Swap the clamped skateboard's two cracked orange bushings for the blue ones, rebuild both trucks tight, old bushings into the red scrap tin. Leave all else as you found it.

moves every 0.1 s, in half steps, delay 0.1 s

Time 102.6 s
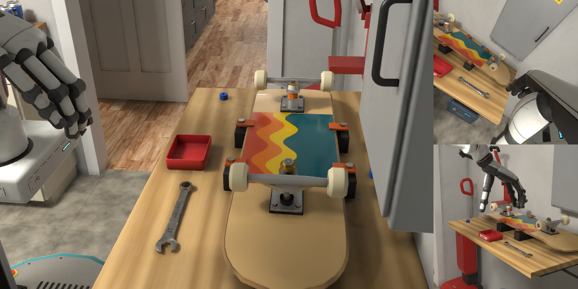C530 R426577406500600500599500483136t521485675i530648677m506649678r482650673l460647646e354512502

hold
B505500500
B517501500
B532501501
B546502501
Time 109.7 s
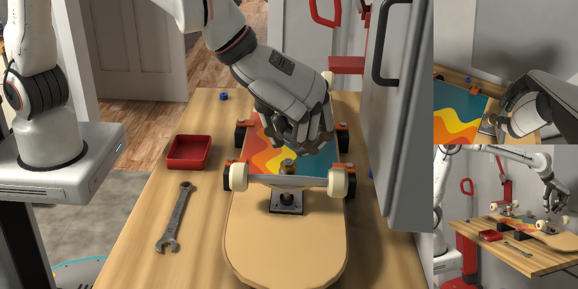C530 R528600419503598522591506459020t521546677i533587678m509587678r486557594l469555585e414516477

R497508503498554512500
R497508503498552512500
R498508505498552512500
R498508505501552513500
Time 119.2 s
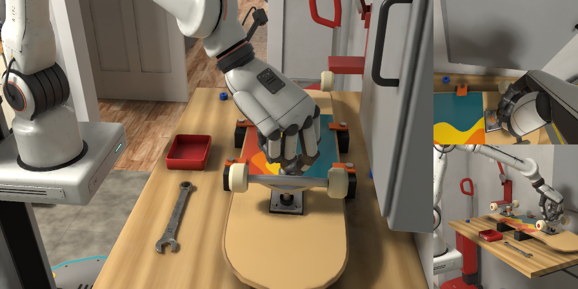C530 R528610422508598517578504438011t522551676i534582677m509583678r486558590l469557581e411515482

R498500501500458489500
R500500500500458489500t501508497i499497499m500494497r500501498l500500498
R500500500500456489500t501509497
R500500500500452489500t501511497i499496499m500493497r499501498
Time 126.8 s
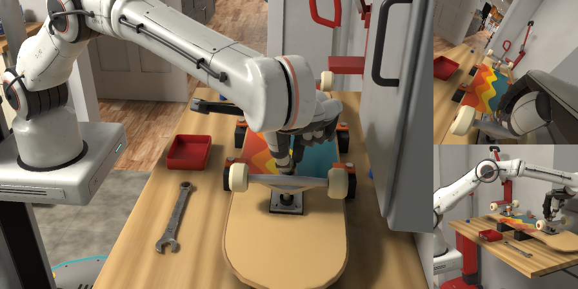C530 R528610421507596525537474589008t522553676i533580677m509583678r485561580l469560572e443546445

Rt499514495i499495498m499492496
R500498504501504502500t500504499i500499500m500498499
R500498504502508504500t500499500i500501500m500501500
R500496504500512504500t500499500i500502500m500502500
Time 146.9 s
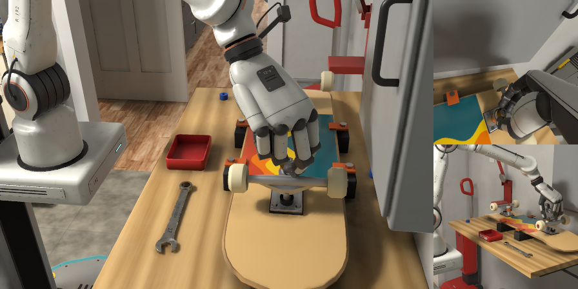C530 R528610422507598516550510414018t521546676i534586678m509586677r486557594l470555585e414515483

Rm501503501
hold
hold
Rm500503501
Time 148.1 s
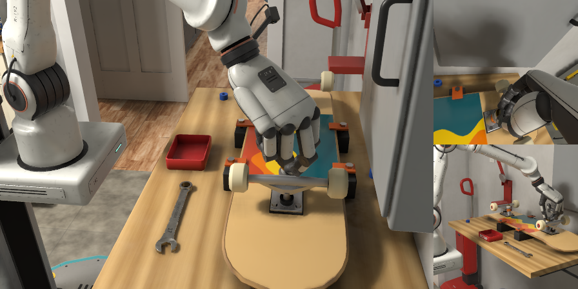C530 R528610422506598516570507429009t522552676i533581677m508583678r486557592l470556583e412515482

R497500499500458489500t503528489r500500496l501501496
R499500498500460489500t502528489m500484492r500500496l501501496
R500500500500458489500t502529489i498487496m500483492r500500496
R500500500500458489500t502528489i498488496r500501496l500501497
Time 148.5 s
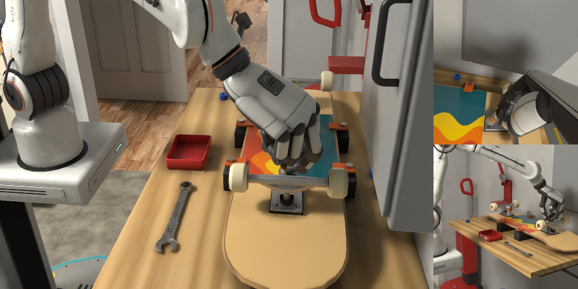C530 R527610421508598517589501454007t522553676i534581677m509583678r486557586l470557578e412515480

R500500500502456488500t502527489m499484492r500501496l500501497
R500498500502450488500t502525490i497490496m499485492r500501496l500501497
R501498502502446488500t502523491i497491496m499486493r499501496l500501497
R501498502501442487500t501522492
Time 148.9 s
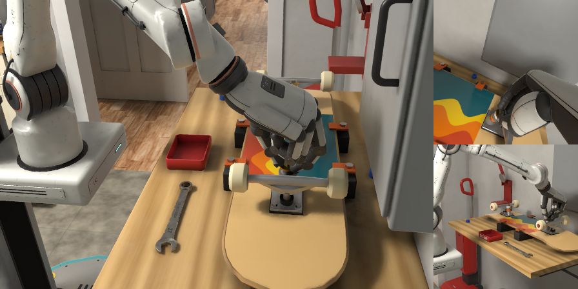C530 R527610421509598519599493488007t522553676i533580677m508583678r486558582l470558574e416517473

R500498500500434485500i498492497r499502498l500501498
R502498499500426485500
R502498499500422485500t502523491i498491497r500502499
R503498501502420484500
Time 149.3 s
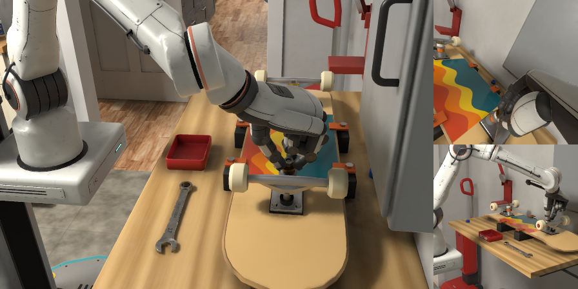C530 R528610421509597521590483540008t522552676i533581677m508582678r486560580l469559572e425525461

R503498501500420485500
R503498501501422487500
R501498502502428488500
R502498504500436491500t500523492m500488494
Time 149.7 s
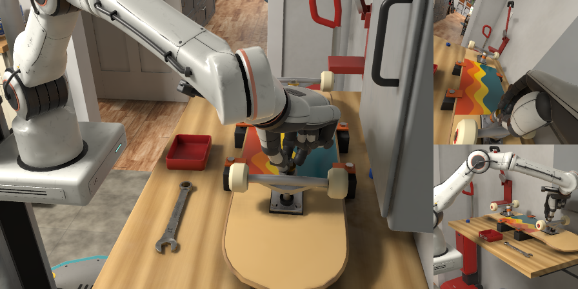C530 R528610421508597524551475582007t522553676i533581677m508582678r486561579l469559572e439540448

R500498504500464496500
hold
hold
R500496504502504504500t499520493i498492497m500489495
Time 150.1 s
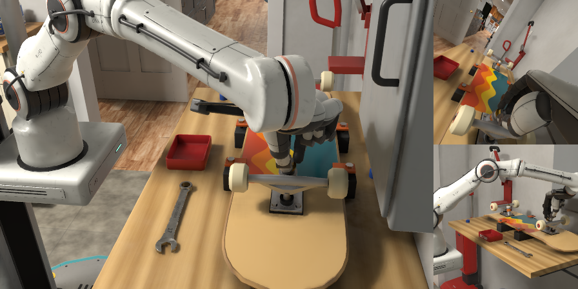C530 R528610421507596525537474589007t522552676i533581677m508582678r486561579l469559572e443546445

R497496503500508504500t500509497i499497499m500495498
R497496503501512506500t501500500i500501500m500501500
R499496503501520506500t500499500
R497496503502542510500t501499500i500502500m500502500
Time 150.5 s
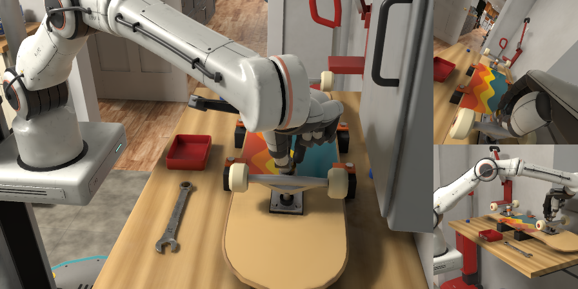C530 R528610421507596526546474585011t522550676i534583678m508582678r486561579l469559572e441543446

R495496504502562514500t500499500i500502500m500503500
R495496504500574515500t501498500i500502500m500503500
R495498504500580515500
R495498504500580515500t501499499
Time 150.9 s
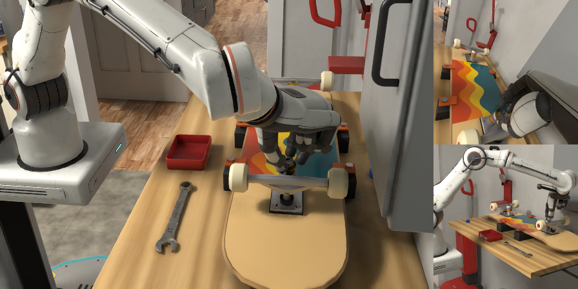C530 R528610421508597524584481550017t522547677i534585678m508585678r486561579l469559572e429529457

R495498504500580515500m500501500
R495498504500574515500
R495496504499570513500t500501500r501500500l499500500
R497496503498564512500t500500501m500501500r500500504l500498505
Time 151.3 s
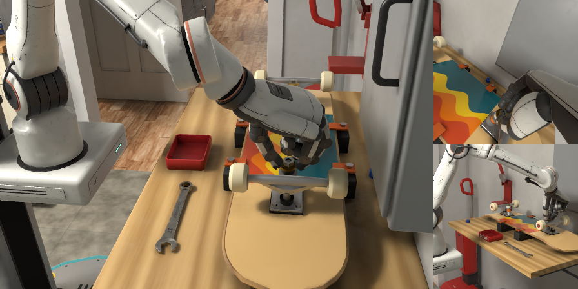C530 R528610421509597522600491503017t522547676i534585678m508586678r486561579l469559572e420521467

R497496503498554512500t499499501i500501500r500498505
R497500503498550512500r499497510l502497508
R497500503498546512500i500501500l501500505
R499498503498544510500r500500505l500500504
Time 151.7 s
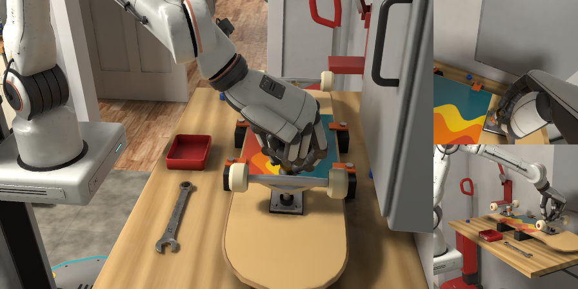C530 R527610422509598520591500459019t522546677i534586678m508587678r486558589l469556580e413515478

R499496503498542510500r500500503l500500502
R499498503498540510500i500501500r500500503l501499503
R499498503498540512500m501500500
R499498503498542512500r500499502
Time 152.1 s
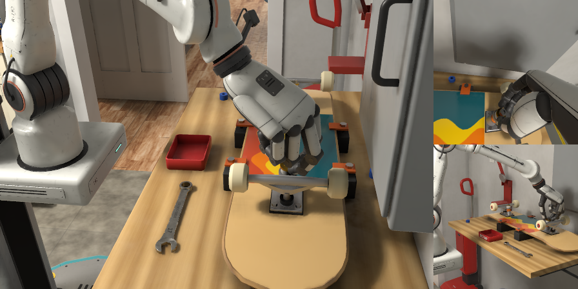C530 R528610422508598518574506433019t522546677i534587678m509587678r486558593l470556584e411515482

R500498500498546512500l500500501
R500498500500544509500
R499498498499528507500
Rl501500500
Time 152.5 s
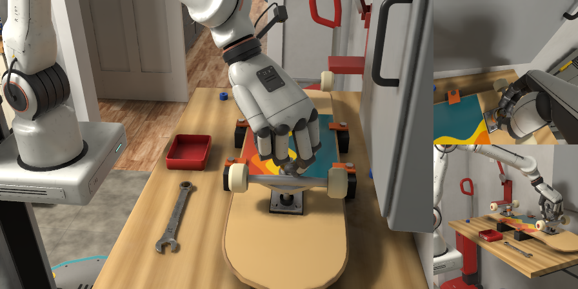C530 R528610422508598516551510415019t522546677i534587678m509586678r486557594l469556584e414515483

Rm499501500
hold
Rt500502500i500499500m500499500
R497498499500498500500t500505500i500496500m500497501
R497498499499494498500m500497501
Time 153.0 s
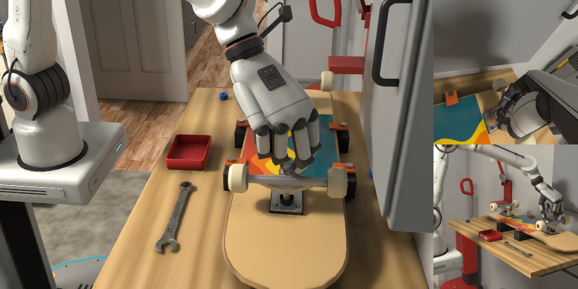C530 R528610422507599516551510415017t522547677i534587678m509585677r486557594l470556584e414515483

R498498501499488498500t499500500i500496500m500501500
R498500501500482496500i500496501
R498500501499472494500t500506499i500499500m500496499r500500499
R496500500499464492500t501512497i499497498m500493498r500501497l500500498
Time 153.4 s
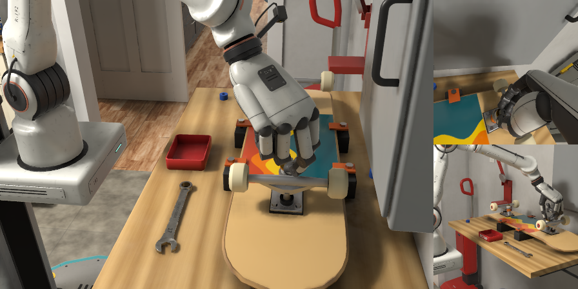C530 R528610422507599516559509419014t521549677i534582678m509585678r486557594l470556584e413515483

R496500500500460489500t501508498i499499499m500495499r500500496l500500497
R497500499500460489500t500508498i499498499m500494498r500500496l500500497
R497500499500458489500t500509497m500493497r500501497l500501497
R499500498500458489500t499510497i500496499r500501497
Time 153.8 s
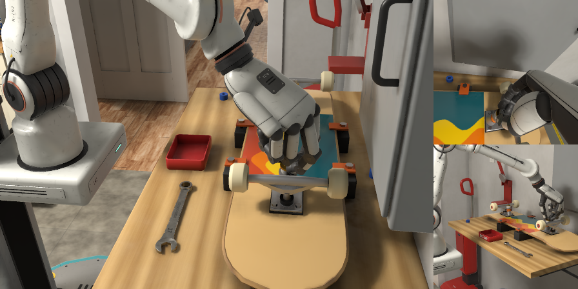C530 R528610422508598517579504439010t522551676i533582678m509584678r486557590l470556582e411515482

R499500498500460489500t499511497m499492497r500501497l501501498
R500500500500456489500t499512497l501500498
R500500500500452489500t500513496m499491496r500501498
R500500500501448487500t500514495i499496498m500491496l500500499
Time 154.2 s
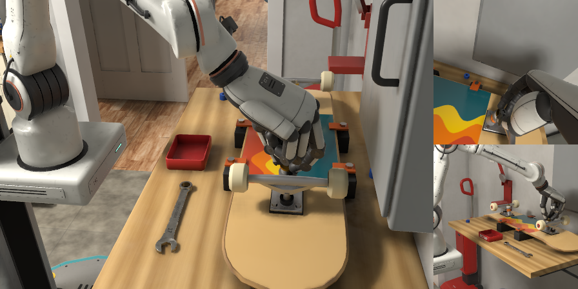C530 R527610421508598518594498467009t522552676i534581678m509583678r486558587l470557579e413516478

R500500500501444487500t500515495i499495498m500490496r499501498l500501498
R500500500500436485500t500516495r499501497
R502498499500428485500t500517494i499494498m500489495l500501498
R502498499501422482500t500518494i498494498r500501498
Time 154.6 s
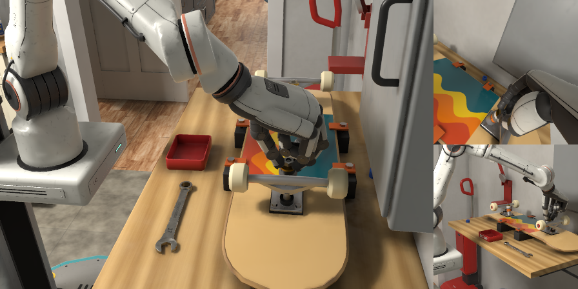C530 R527610421509598520598488516008t522552676i534581677m509583679r486559584l469558576e421522465

R502498499501420482500
R503498501502418484500t500520493i498494498m499488494r500501498l501500498
R503498501501420487500t500521493i499493498r500501497l501501498
R501498502501424487500l500501498
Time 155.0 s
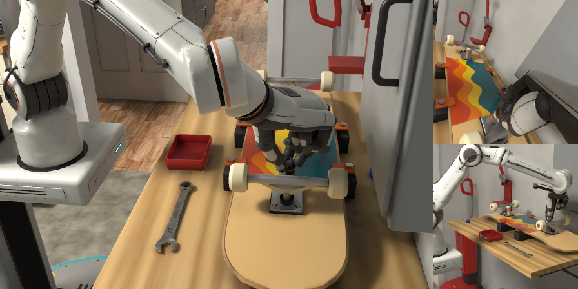C530 R528610421508597523570478568008t522552676i533581677m509582678r486560582l469558574e435535451

R502498504501432487500t500520493
R502498504501458493500t500518494l500500499
R500496504502484499500t500517494i498494498m500489495r499501499
hold
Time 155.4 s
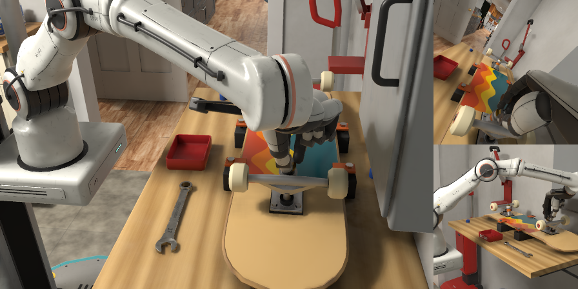C530 R528610420507597525537474589007t522553676i534581677m508582678r486560580l469559573e443546445

R500498504t500516495i498495498
Rt500513496i499496498m500492496
R500496504502504504500t500505499i500498500m500497499
R500496504502508504500t500499500i500501500m500501500
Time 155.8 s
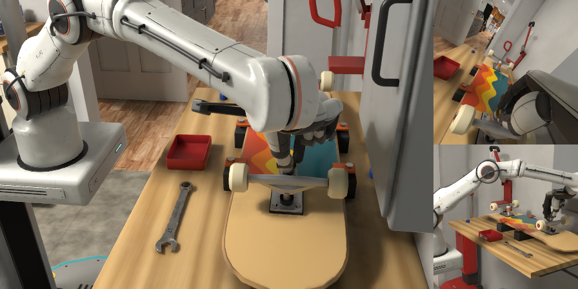C530 R528610421507596525536474590008t521552676i534581677m508582678r485561580l468559572e443547445

R500496504502512504500m500502500
R497496503500518504500t500499500i500502500m500503500
R497496503500538509500t500499499i500502500m500503500
R497496503501560513500t500497499i500504500m500504500
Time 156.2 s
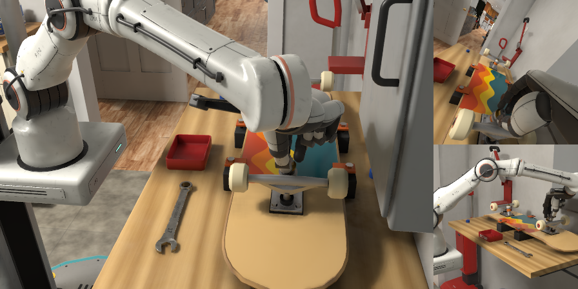C530 R528610421506596526544474586012t521549677i534582678m508584678r485561580l468559572e441544446

R495496504502572514500
R494496502502576514500t501498500i500501500
R495496504500580515500t501500500
R495498504499580513500r501500500l499500500
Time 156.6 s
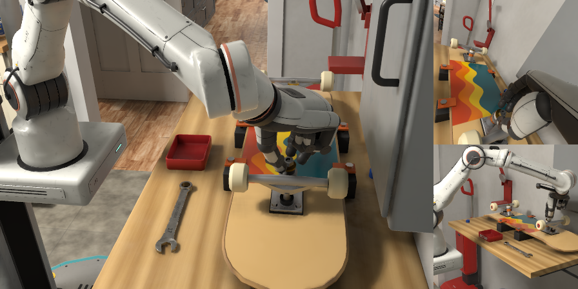C530 R528610421507597524586482547019t521546676i534586678m508588678r485561580l468559572e427526459

R495496504499576513500i500501500r501497504l500498503
R497496503499572513500t500499501m500499500r501496505l500498504
R497496503499566513500r500498509l502498508
R497498503498558512500r500499506l501499504
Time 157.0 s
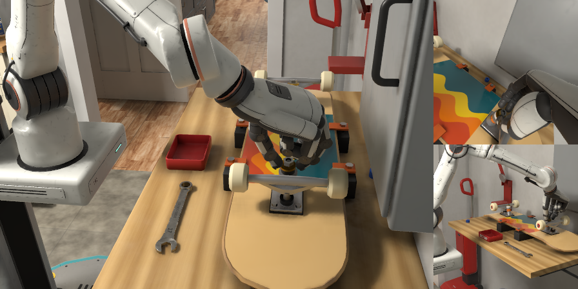C530 R528610421509597522600491500019t521547676i534586678m508588678r486558583l468557575e418519470

R499498503498552510500m501500500l501500502
R499498503498548510500r500500503l501500502
R499496503498544510500
R499496503500542509500r500500503l500500502
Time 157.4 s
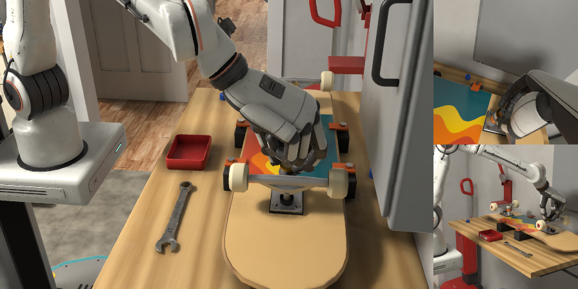C530 R528610421509598519592499461020t521546677i534586678m509587678r486557590l469557580e413516478

R499498503500540509500r499500503l500500502
R499498503498542512500l500500502
R499498503498542512500r500500501
R501498502500542511500l501499501
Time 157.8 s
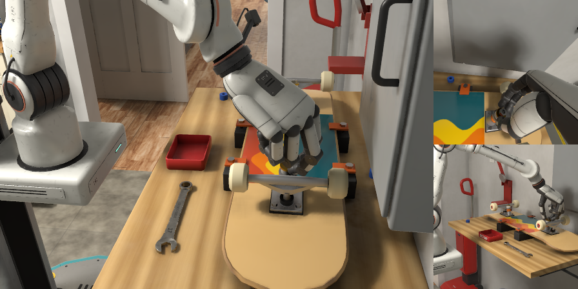C530 R528610422508598518575506434020t521546677i534586678m509587678r486557593l469556583e411515482

R500498500500538509500l501499501
R499498498498522505500
hold
Rm499501500
